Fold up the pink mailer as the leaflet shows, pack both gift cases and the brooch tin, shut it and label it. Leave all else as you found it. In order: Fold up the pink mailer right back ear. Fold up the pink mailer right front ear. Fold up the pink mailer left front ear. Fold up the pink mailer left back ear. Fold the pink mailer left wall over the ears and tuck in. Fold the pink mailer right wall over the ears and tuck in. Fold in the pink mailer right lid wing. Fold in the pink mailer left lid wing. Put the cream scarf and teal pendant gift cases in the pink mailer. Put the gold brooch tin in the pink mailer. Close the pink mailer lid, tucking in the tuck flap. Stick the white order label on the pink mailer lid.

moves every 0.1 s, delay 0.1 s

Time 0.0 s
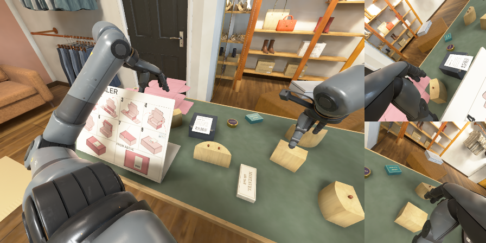C539 R593582334499600500573501568096t517487622i529606624m506607625r482607621e607539232 L475568379500600500426500432096t517513622i529394623m506393625r482393621e411581317 E546539

hold
E492500
E471499
E440497
E408495
E380494
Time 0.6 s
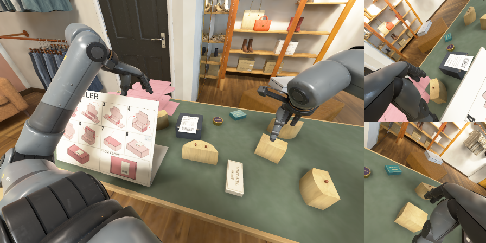C539 R570582351499600500557500582096t517487622i529606624m506607625r482607621e604539254 L445568370500600500442500418096t517513622i529394623m506393625r482393621e395581297 E534538

E360493
E351493
E353493
E367494
E390495
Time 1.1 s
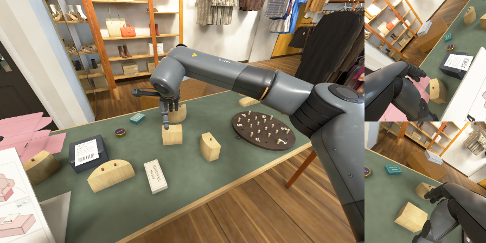C537 R466582365500600499484500599096t517487622i529606624m506607625r482607621e558540320 L363569292500600500515500401096t517513622i529394623m506393625r482393621e379582205 E490536

E422497
E455498
hold
hold
hold
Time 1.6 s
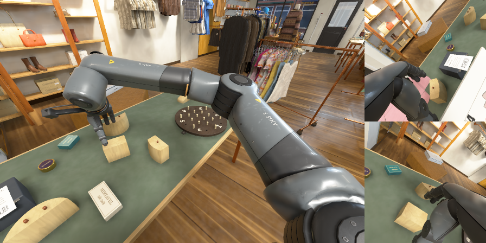C536 R431583351500600499458500591096t517487622i529606624m506607625r482607621e532540333 L352569253500600500542500409096t517513622i529394623m506393625r482393621e390582173 E474535

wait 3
R500499500 L500499500
R500495500e500495500 L500495500e500495500
R500489500e500489500 L500489500e500489500
R500482500e500483500 L501482500e500483500
R501477500e500479500 L501477500e499478501
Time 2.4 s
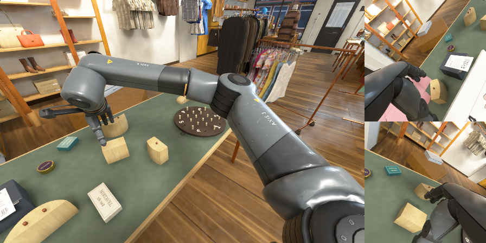C536 R431582351500600499457501590096t517487622i529606624m506607625r482607621e532539333 L351569252501600500542500409096t517513622i529394623m506393625r482393621e390581173 E474535

R501474500e500476500 L500474500e498476501
R500475500e500477500 L500475500e498477501
R500478500e500479500 L500478500e500479500
R500480499e500479500 L500480500e501479499
R500479499e500479500 L500479500e500479499
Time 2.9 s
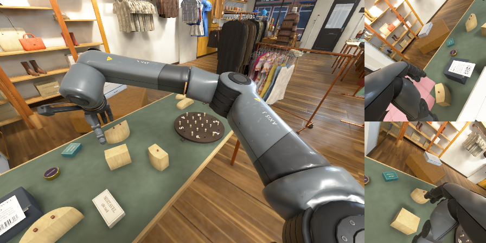C536 R431581351500600499457500590096t517487622i529606624m506607625r482607621e532538333 L351567252500600500542500409096t517513622i529394623m506393625r482393621e390580173 E474535

R500481500e500481500 L501481499e500481500
R500480500e500481500 L501480499e500481500
R501482500e500481500 L500481500e500481500
R500482500e500481500 L500482500e500482500
R500482500e500482500 L500483500e501482500
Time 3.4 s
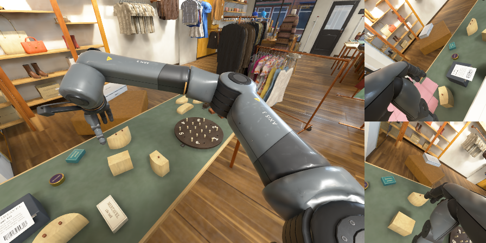C536 R431581351500600499457501590096t517487622i529606624m506607625r482607621e532538333 L351567252500600500542500409096t517513622i529394623m506393625r482393621e390580173 E474535

R500482500e500481500 L500483500e501482499
R500487500e500484501 L500487500e502484499
R500492500e500490501 L500492500e502490499
hold
hold
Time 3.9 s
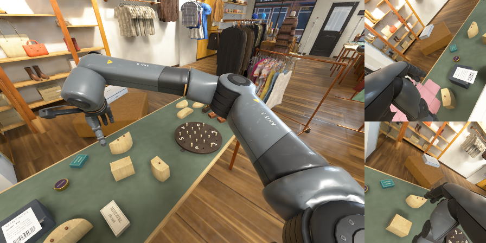C536 R431583351500600499457500590096t517487622i529606623m506607625r482607621e532540333 L351570252500600500542500409096t517513622i529394623m506393625r482393621e391582173 E474535

hold
hold
R501499500
R501500499
R498502496497500502500
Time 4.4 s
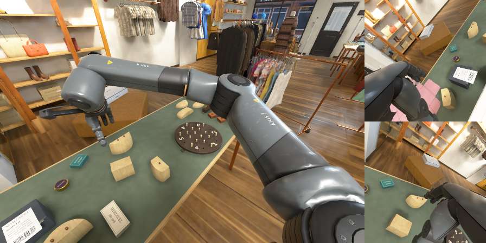C536 R431583351500600499457500590096t517487622i529606623m506607625r482607621e532540333 L351569252500600500542500409096t517513622i529394623m506393625r482393621e391582173 E474535

R494504490493501506500
R491505483489501510500e505506502
R489504476484502513500e507505502
R487502470479504516500e509511503
R485499465473506520500e513517504
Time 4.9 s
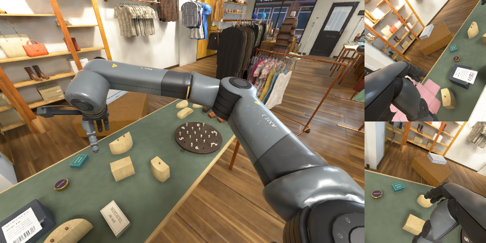C536 R426585341483596479459512590096t517487622i529606623m506607625r482607621e535544334 L351569252500600500542500409096t517513622i529394623m506393625r482393621e391582173 E474535

R484493461468508522500e515518504
R484484460462511523500e515518503
R486474462455514524500e518519502 L501500500
R490463468450517523500e518522502
R494454479445519522500e520524501
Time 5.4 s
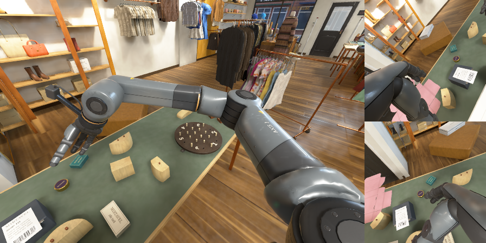C536 R416574319440547435463555575096t517487622i529606623m506607625r482607621e543554335 L352569252500600500542500409096t517513622i529394623m506393625r482393621e390582173 E474535

R499448493439521521500e523527499 Le500499500
R505447511434522519500e524529497
R512449529428524518500e527527495
R519458545426524516500e526525494
R526467558423523516500e526526492
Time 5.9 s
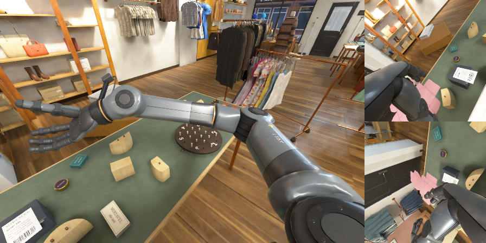C536 R417543325416451475451587495096t517487622i529606623m506607625r482607621e556567333 L351569252500600500542500409096t517513622i529394623m506393625r482393621e390582173 E474535

R534478567422522517500
R543487570423522518500
R550499567425521519500
R553514560428520519500
R551528549432520518500
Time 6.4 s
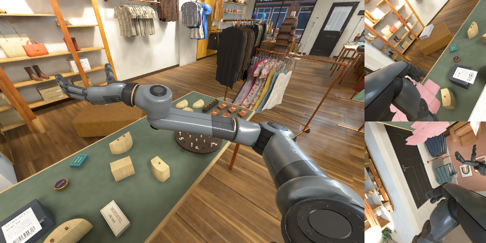C536 R440537364445471578417505444096t517487622i529606623m506607625r482607621e571576328 L351569252501600500542500409096t517513622i529394623m506393625r482393621e390582173 E474535

R549539537435521517500
R546546523440520515500
R544549511444520513500e521506487
R541548500449521510500e520502488
R537545492455520508500e517501489
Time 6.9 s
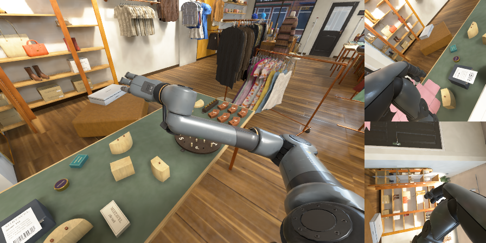C536 R467563378473559576416447512096t517487622i529606623m506607625r482607621e583580320 L351569252501600500542500409096t517513622i529394623m506393625r482393621e391582173 E474535

R532541486461519505500e516501490
R529537483466518503500e513501491
R525530482472516501500e511499493
R521524483477513500500e509498494
R517519485482511499500e508499495
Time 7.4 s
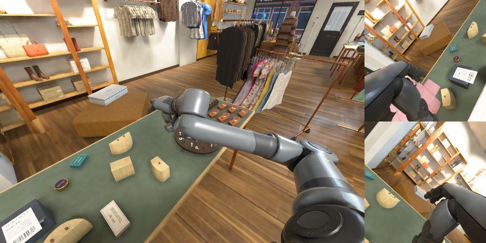C536 R482583369483592535432463564096t517487622i529606623m506607625r482607621e589580316 L351569252500600500542500409096t517513622i529394623m506393625r482393621e390582173 E474535

R512513488488508499500e504498497
R507508493493504499500
R503503497496502499500
hold
hold
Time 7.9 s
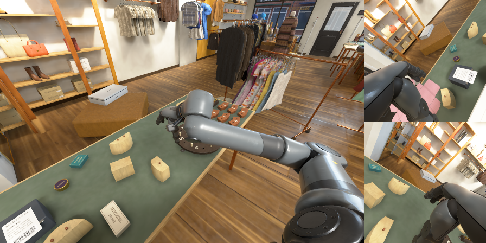C536 R488590363488598516441479578096t517487622i529606623m506607625r482607621e591580314 L351569252500600500542500409096t517513622i529394623m506393625r482393621e391582173 E474535

R500500500
L500500501
L501501505
L502504511e497502505
L503507518501500500500e496504509
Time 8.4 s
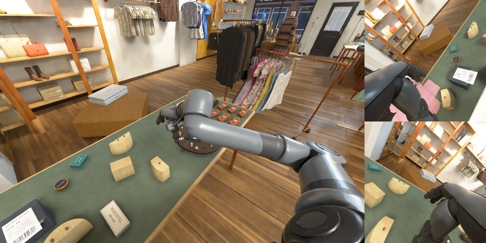C536 R488590363488598516441480578096t517487622i529606623m506607625r482607621e591580314 L352570255500600500542500409096t517513622i529394623m506393625r482393621e390582174 E474535

L505509526e494504512
L508511533501500499500e493504514
L511512539502500499500e492505518
L514512544503500500500e491505521
L519513547503501501500e491504522
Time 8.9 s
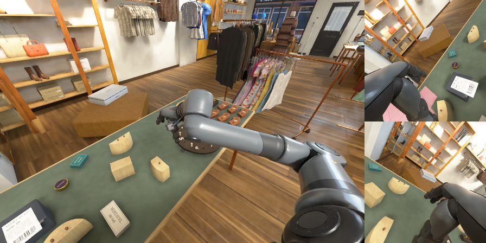C536 R488590363488598516441480578096t517487622i529606623m506607625r482607621e591580314 L357576273502600502542501409096t517513622i529394623m506393625r482393621e386584182 E474535

L524513550503502501500e491504523
L528512551504502502500e491502525
L532512551504503502500e491502526
L536511548504504502500e492500526
L538510545505504502500e493499525
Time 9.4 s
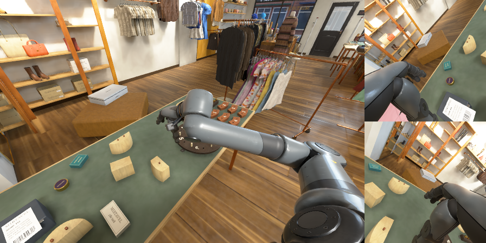C536 R488590363488598516441480578096t517487622i529606623m506607625r482607621e591580314 L374583301499600508537508407096t517513622i529394623m506393625r482393621e381584197 E474535

L539509540505504502500e494498524
L540509536505505502500e495497523
L540508531505505502500e496496520
L537508525505505502500e497496517
L532507520504505502500e497496515
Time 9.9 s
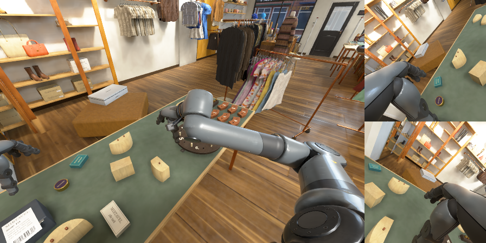C536 R488590363488598516441480578096t517487622i529606623m506607625r482607621e591580314 L393587318496599515529516406096t517513622i529394623m506393625r482393621e378582207 E474535

L528506516503505501500e498497514
L522505512503504500500e499497510
L516504508502503500500e499496506
L510502504e499497504
L505501501
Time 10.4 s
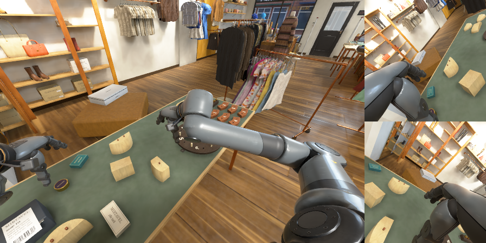C536 R488590363488598516441480578096t517487622i529606623m506607625r482607621e591580314 L406590325495598520522520405096t517513622i529394623m506393625r482393621e377580214 E474535

hold
hold
hold
E503501
E519503
E546507
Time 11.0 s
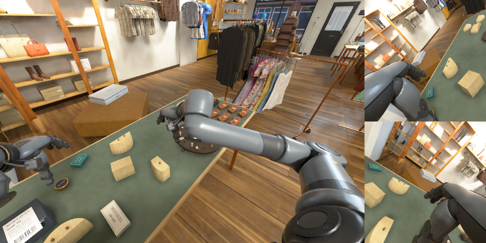C536 R491590363488598517443480580096t517487622i529606623m506607625r482607621e593580312 L409590327496598520520520404096t517513622i529394623m506393625r482393621e377580217 E475536

E578513
E608518
E631521
E647524
E653525
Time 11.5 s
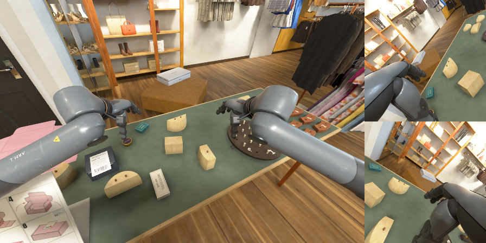C541 R564588348499598520495480598096t517487622i529606623m506607625r482607621e622578249 L475589362508598519465520409096t517513622i529394623m506393625r482393621e389578286 E508541

E647524
L500499500501500500500 E631521
E605517
L500500500 E573512
hold
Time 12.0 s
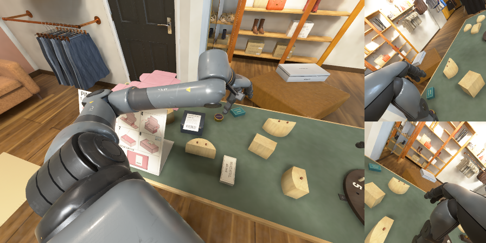C548 R623586283512598517557480579096t517487622i529606623m506607625r482607621e607576170 L562586350518598511416521451096t517513622i529394623m506393625r482393621e448576345 E547547

hold
hold
hold
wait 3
E497499
E483497
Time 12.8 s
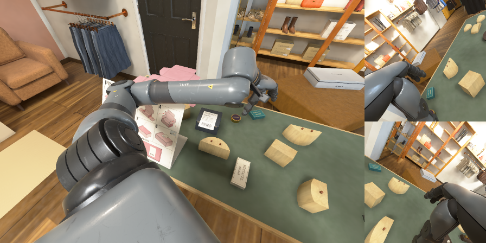C548 R625586276513598516562480576096t517487622i529606623m506607625r482607621e603576164 L569586346519598510413521456096t517513622i529394623m506393625r482393621e454576348 E550548

E460494
E432490
E403486
E379482
E358479
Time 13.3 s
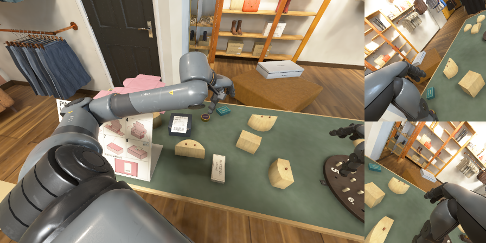C546 R606587312507598519535480591096t517487622i529606623m506607625r482607621e619577199 L531587361515598515431521431096t517513622i529394623m506393625r482393621e421577328 E532545

E343477
E334475
E331475
E335476
E346477
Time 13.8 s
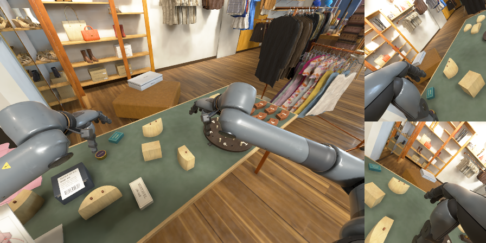C537 R495590363489598517446480581096t517487622i529606623m506607625r482607621e596579309 L412590330496598521517521404096t517513622i529394623m506393625r482393621e376579221 E477537

E362480
E384483
E411487
E440491
hold
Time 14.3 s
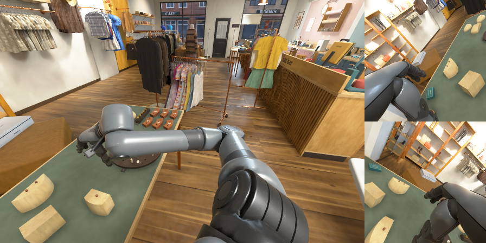C532 R420591336481598508409480536096t517487622i529606623m506607625r482607621e534581349 L371591261485598515569521430096t517513622i529394623m506393625r482393621e404581152 E442532

hold
hold
hold
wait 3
E506501
E526506
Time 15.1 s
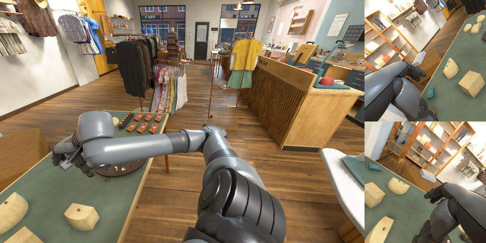C532 R415592333481598507407480531096t517487622i529606623m506607625r482607621e528581351 L370592255484598514572521434096t517513622i529394623m506393625r482393621e408581147 E440532

E557513
E590520
E618527
E637531
E643532
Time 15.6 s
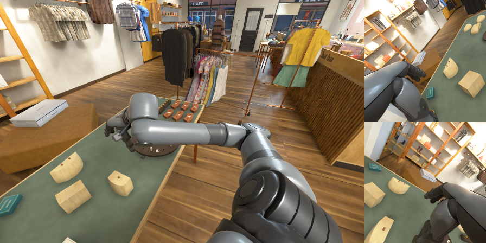C537 R463590358485598514427480566096t517487622i529606623m506607625r482607621e573580330 L390590305491598519540521411096t517513622i529394623m506393625r482393621e383579191 E463537

E636531
E617526
E586519
E550511
hold
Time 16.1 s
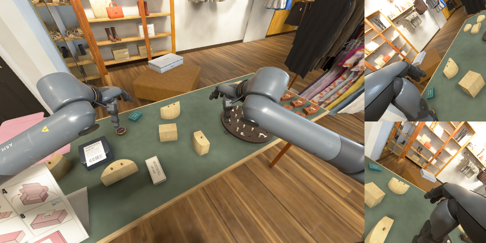C545 R547587356496598520481480596096t517487622i529606623m506607625r482607621e619577267 L457587358505598521478521405096t517513622i529394623m506393625r482393621e382577271 E500545

hold
hold
hold
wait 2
R500499500 L500499500
R500494500e500494499 L500494500e500493500
